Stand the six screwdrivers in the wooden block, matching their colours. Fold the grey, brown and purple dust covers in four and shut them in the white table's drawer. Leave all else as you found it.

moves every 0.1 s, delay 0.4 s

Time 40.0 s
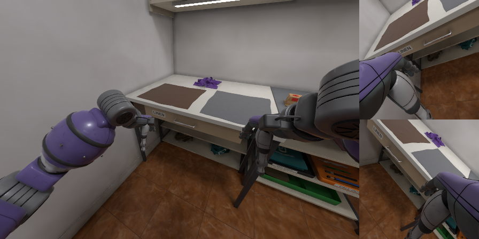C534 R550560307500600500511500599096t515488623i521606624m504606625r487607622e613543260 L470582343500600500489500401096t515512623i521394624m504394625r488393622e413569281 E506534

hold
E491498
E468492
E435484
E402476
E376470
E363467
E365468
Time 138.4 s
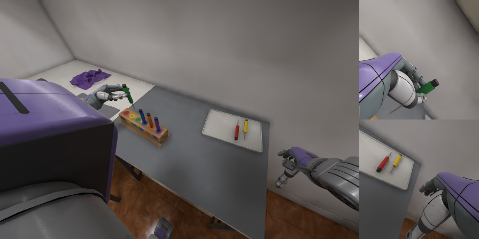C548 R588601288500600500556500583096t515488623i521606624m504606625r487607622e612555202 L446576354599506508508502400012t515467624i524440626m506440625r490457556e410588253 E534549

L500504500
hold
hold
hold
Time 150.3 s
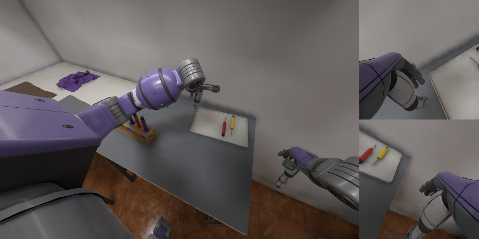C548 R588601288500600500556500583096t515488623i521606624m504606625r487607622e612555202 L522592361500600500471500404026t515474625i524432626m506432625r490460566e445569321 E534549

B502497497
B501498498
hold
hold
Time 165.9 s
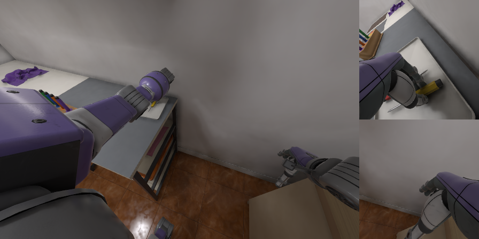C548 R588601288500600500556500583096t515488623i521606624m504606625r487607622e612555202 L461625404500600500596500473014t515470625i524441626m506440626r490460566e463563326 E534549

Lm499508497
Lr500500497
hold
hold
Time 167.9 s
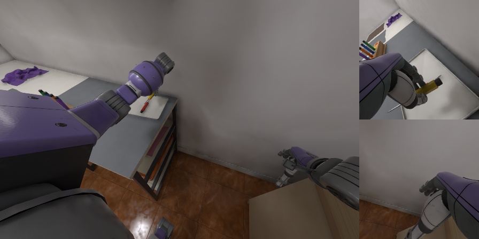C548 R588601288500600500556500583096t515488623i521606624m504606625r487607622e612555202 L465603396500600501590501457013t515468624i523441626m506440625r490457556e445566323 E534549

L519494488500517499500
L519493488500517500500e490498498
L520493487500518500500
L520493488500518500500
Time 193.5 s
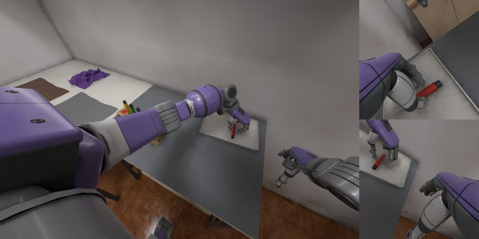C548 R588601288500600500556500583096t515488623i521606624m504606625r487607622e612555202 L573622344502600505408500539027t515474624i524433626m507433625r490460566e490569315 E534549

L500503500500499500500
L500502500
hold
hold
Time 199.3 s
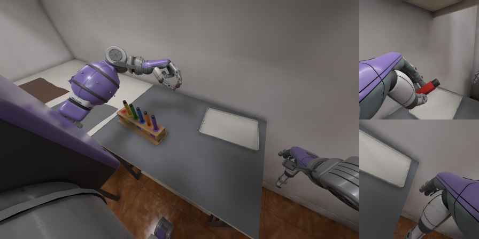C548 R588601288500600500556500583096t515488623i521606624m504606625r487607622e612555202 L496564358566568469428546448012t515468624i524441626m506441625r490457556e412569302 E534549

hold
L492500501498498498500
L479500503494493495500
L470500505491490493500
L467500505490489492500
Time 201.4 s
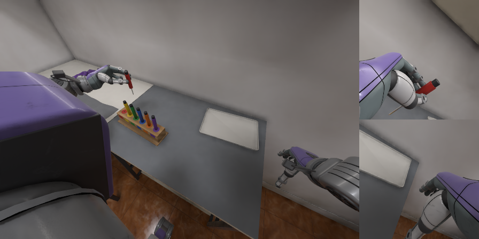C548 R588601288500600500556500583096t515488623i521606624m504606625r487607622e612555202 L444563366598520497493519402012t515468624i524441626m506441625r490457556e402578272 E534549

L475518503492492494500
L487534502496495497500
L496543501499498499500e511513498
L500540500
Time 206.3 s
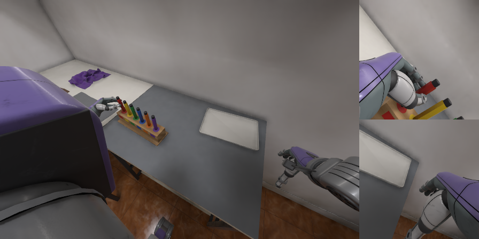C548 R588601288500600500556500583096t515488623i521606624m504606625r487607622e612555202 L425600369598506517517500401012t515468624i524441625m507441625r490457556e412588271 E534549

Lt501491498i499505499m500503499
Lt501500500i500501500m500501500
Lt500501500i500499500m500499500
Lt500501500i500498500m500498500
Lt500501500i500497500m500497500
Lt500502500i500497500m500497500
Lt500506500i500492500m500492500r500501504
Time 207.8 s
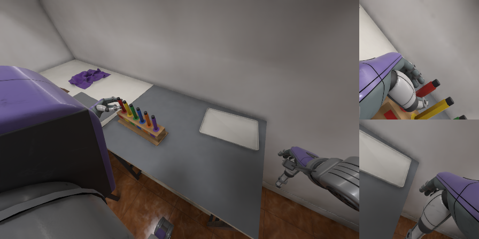C548 R588601288500600500556500583096t515488623i521606624m504606625r487607622e612555202 L425601369598506517517500401030t515476625i524431626m507431625r490460564e412588271 E534549

L471480495t500505500i500495500m500495500
L475469496
L485460497
L490455498e482484491
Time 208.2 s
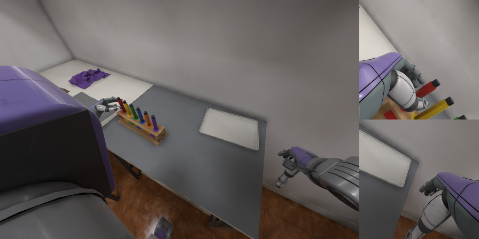C548 R588601288500600500556500583096t515488623i521606624m504606625r487607622e612555202 L424600369598506517517499401030t515476625i524431626m507431625r490460566e411587271 E534549

L492459499
L495473499500500500500
L498491500
hold
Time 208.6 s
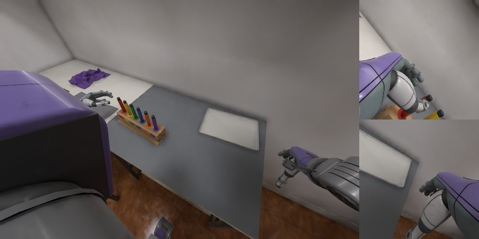C548 R588601288500600500556500583096t515488623i521606624m504606625r487607622e612555202 L414586367598507517517500402040t514481625i524426626m507426625r490460566e403580269 E534549

hold
hold
hold
hold
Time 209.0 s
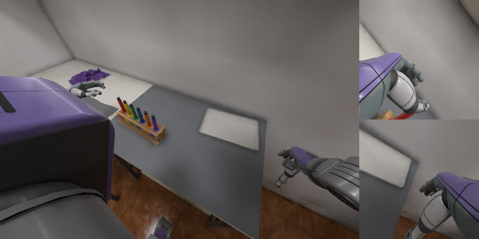C548 R588601288500600500556500583096t515488623i521606624m504606625r487607622e612555202 L412576367598507517517499402040t514481625i524426626m507426625r490460566e401578268 E534549

L500501499
hold
hold
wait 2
R499501501501500502500
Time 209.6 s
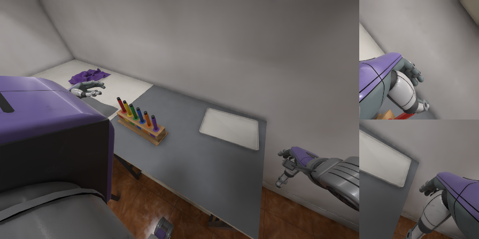C548 R588601288500600500556500583096t515488623i521606624m504606625r487607622e612555202 L412577367598507517517499402040t514481625i524426626m507426625r490460566e401578268 E534549

R497502503501501504500
R496504505502503507500
R494505507504504511500
R492505509505504514500
R491504511506506517500e496510495
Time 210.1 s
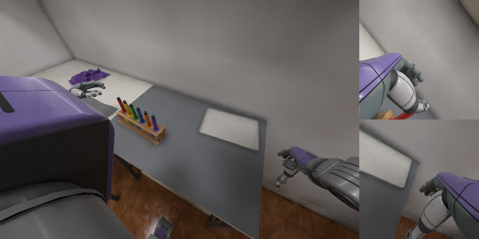C548 R587601289497600501557501582096t515488623i521606624m504606625r487607622e612556202 L412577367598507517517499402040t514481625i524426626m507426625r490460566e401578268 E534549

R491504513507508520500e494512494
R491503515509509523500e494512492
R494499516510511526500e494512491
R497497518511514529500e493513490
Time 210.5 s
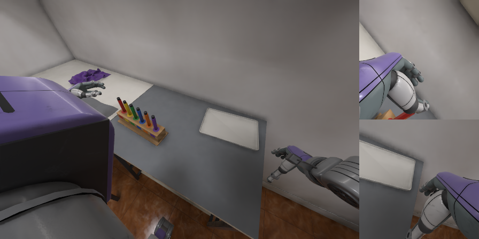C548 R583603293477597508562508578096t515488623i521606624m504606625r487607622e611558200 L412577367598507517517499402040t514481625i524426626m507426625r490460566e401578268 E534549

R502493519513517532500e492513489
R508489518514519534500e491514487
R514483516515521538500e490513485
R517475513515522542500
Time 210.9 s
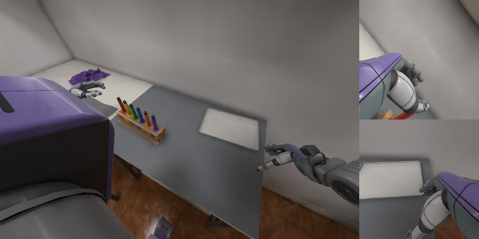C548 R579603301445579528568523569096t515488623i521606624m504606625r487607622e608564197 L412577367598507517517500402040t514481625i524426626m507426625r490460566e401578268 E534549

R514468507514520544500
R507463503512516544500e496504486
R502460500510512543500e499499489
R501459498508509542500e499498490
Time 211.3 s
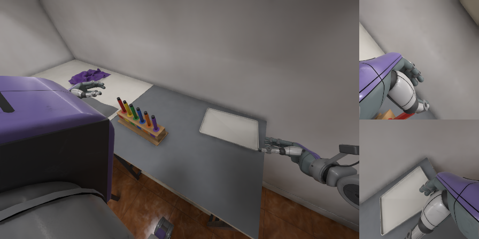C548 R583593310427530561567550556096t515488623i521606624m504606625r487607622e604569191 L412577367598507517517500402040t514481625i524426626m507426625r490460566e401578268 E534549

R504460496507508543500e499497490
R508462495506508544500e500497491
R513466494505508544500e500497491
R518471493504508546500e499497491
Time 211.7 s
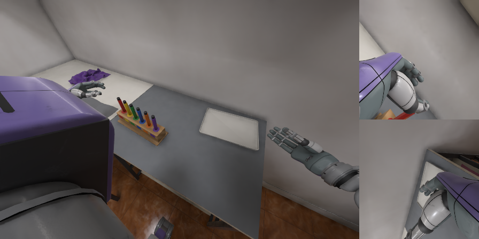C548 R586574311440473576534577554096t515488623i521606624m504606625r487607622e603569186 L412577367598507517517500402040t514481625i524426626m507426625r490460566e401578268 E534549

R521477493502508546500e499497491
R523484493501508547500e499497491
R524492492500509547500
R523500491498509548500
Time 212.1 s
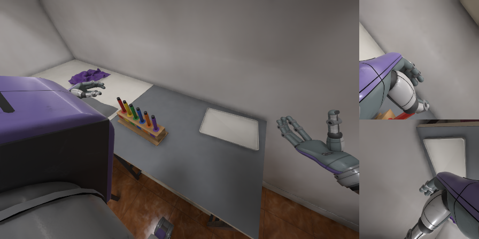C548 R593557308482439578486580559096t515488623i521606624m504606625r487607622e603567182 L412577367598507517517500402040t514481625i524426626m507426625r490460566e401578268 E534549

R520507491496508546500
R517512491495508545500
R514518490493508546500e500494493
R512523489492510548500e500495494
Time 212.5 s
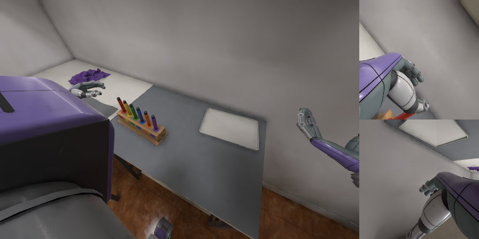C548 R606553304536447577444554563096t515488623i521606624m504606625r487607622e603566178 L412577367598507517517499402040t514481625i524426626m507426625r490460566e401578268 E534549

R511528489491514552500e502494497
R511529488491518554500e504495501
R510527487492521551500e505495504
R508524486493523546500e505495505
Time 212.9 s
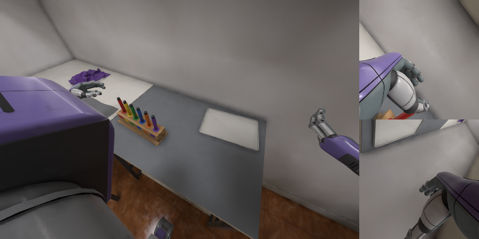C548 R614563300569494572429513569096t515488623i521606624m504606625r487607622e603563175 L412577367598507517517500402040t514481625i524426626m507426625r490460566e401578268 E534549

R505519485494523540500e504495506
R502517485494523536500e504496506
R500514485494523533500e504496506
R498511485495523529500e504497506
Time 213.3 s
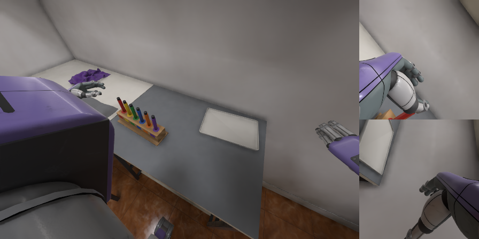C548 R618577293567557547458476588096t515488623i521606624m504606625r487607622e605561176 L412577367598507517517500402040t514481625i524426626m507426625r490460566e401578268 E534549

R496510486496522526500e503497505
R495508486496520523500e503497504
R495506487495519520500e503497504
R495505488495517517500e503497504
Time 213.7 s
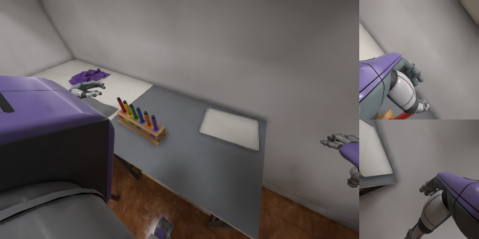C548 R617585286542588522504474597096t515488623i521606624m504606625r487607622e606560178 L412577367598507517517499402040t514481625i524426626m507426625r490460566e401578268 E534549

R495503489496515514500e502497503
R496502490497513511500e502498502
R497501492497511509500e502498502
R497501494498508507500
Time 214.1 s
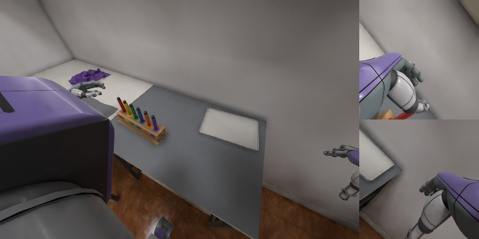C548 R614588279516598507538487592096t515488623i521606624m504606625r487607622e608558180 L412577367598507517517500402040t514481625i524426626m507426625r490460566e401578268 E534549

R498500496499505505500
R499501498499503503500
R500500499
hold
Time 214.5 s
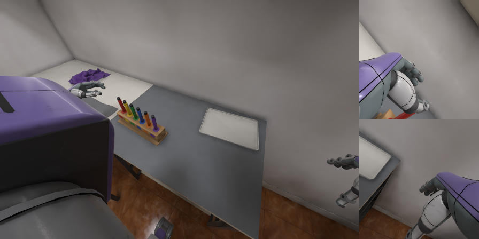C548 R612589275503600501554498584096t515488623i521606624m504606625r487607622e608557181 L412577367598507517517500402040t514481625i524426626m507426625r490460566e401578268 E534549

R500500500
hold
E499500
E486500
E458500
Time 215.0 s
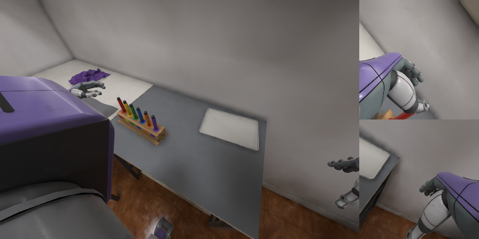C548 R612589275500600500556500583096t515488623i521606624m504606625r487607622e608557181 L412577367598507517517499402040t514481625i524426626m507426625r490460566e401578268 E534549

E425500
E400500
E393500
E406500
E437500
hold
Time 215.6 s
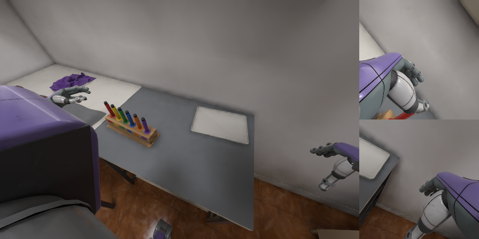C548 R601589296500600500539500592096t515488623i521606624m504606625r487607622e617557203 L387577346593507536537499407040t514481625i524426626m507426625r490460566e396578247 E523549

hold
hold
hold
hold
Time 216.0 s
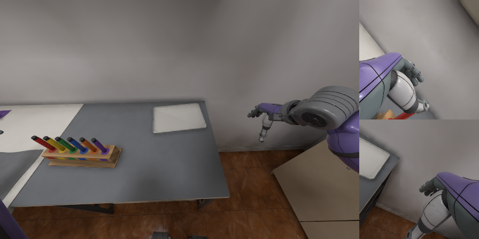C548 R571589328500600500502500600096t515488623i521606624m504606625r487607622e619557247 L354577296573507568568499427040t514481625i524426626m507426625r490460566e398578207 E501549

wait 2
B496502501
B489506502
B480511504
B471517506
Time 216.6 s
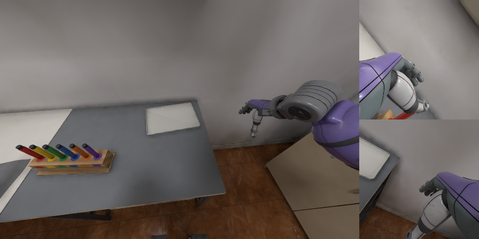C548 R569589329500600500500500600096t515488623i521606624m504606625r487607622e619557250 L353577293571507570570499428040t514481625i524426626m507426625r490460566e399578205 E500549

B463521507
B456525508
B450527509
B447529511
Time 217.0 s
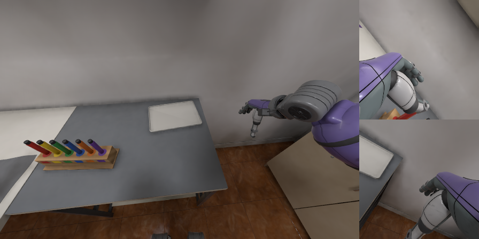C549 R569589329500600500500500600096t515488623i521606624m504606625r487607622e619557249 L352577293571507570570499428040t514481625i524426626m507426625r490460566e399578204 E500549

B444531511
B442533511
B442532511
B443532512
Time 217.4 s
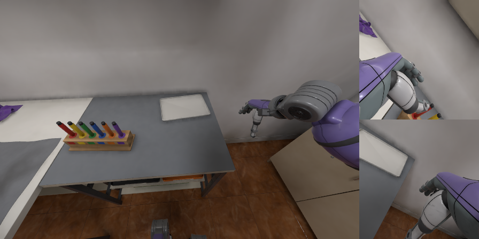C548 R569589329500600500500500600096t515488623i521606624m504606625r487607622e619557250 L353577293571507570570499428040t514481625i524426626m507426625r490460566e399578205 E500549

B447530511
B450528510
B456525508
B464520507
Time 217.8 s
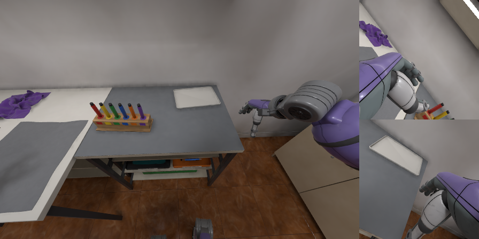C548 R569589329500600500500500600096t515488623i521606624m504606625r487607622e619557250 L353577293571507570570500428040t514481625i524426626m507426625r490460566e399578205 E500549

B471516506
B479512504
B488507502
hold
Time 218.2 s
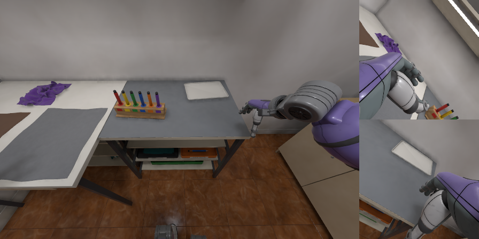C548 R569589329500600501500499600096t515488623i521606624m504606625r487607622e620557250 L353577293571507570570500428040t514481625i524426626m507426625r490460566e400578205 E500549

B501501500
B501503500
B500506500
B500509500
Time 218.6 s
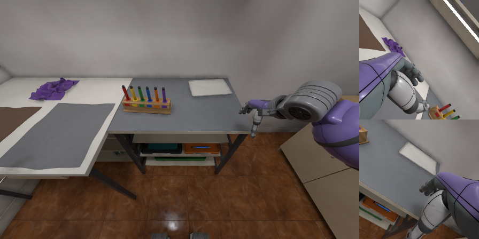C548 R569589329500600501500499600096t515488623i521606624m504606625r487607622e620557250 L353577293571507570570500428040t514481625i524426626m507426625r490460566e400578205 E500549

B500511500
B500513500
B500515500
B500517500
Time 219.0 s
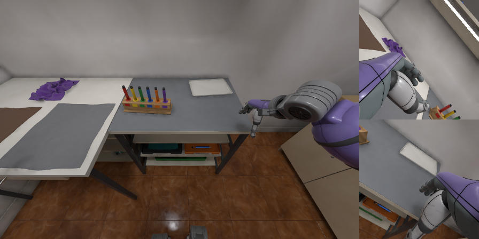C548 R569589329500600500500500600096t515488623i521606624m504606625r487607622e619557250 L353577293571507570570500428040t514481625i524426626m507426625r490460566e399578205 E500549

B500519500
B500521500
B500523500
B500525501
